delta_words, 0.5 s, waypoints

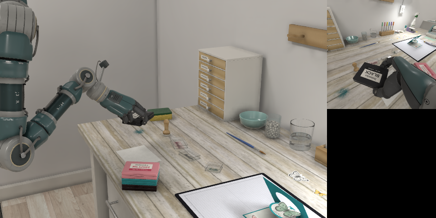R -110 492 1296, 27 85 46, 89 -5 -45, 67, tips 15 8 124, 24 90 125, 7 90 125, -10 43 56, -22 42 51. Camera 605, 0 33 94, 100 1 0

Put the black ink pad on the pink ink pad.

R right 20 up 11 near 49 tipaway 1 cw 22 close 15t503522498i499488500m499491499r500500500l501499501
